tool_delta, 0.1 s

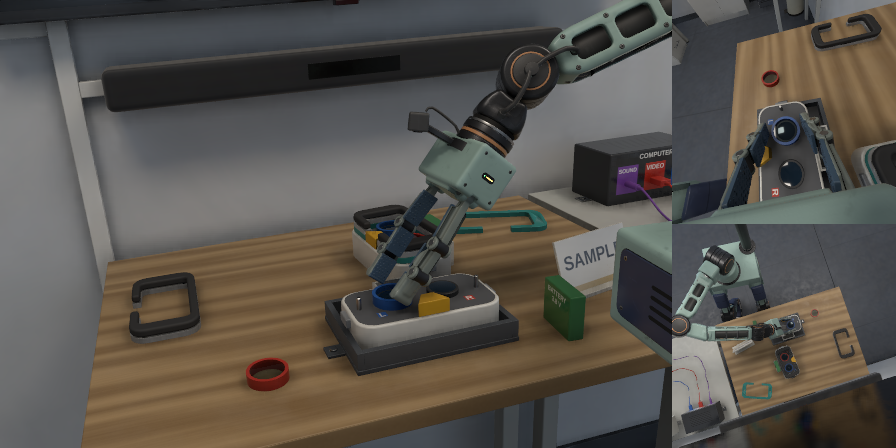R 49 324 706, -60 77 -23, -35 0 94, 56. Camera 409, -2 34 94, 100 7 0

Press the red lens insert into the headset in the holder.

R522496499498497503518
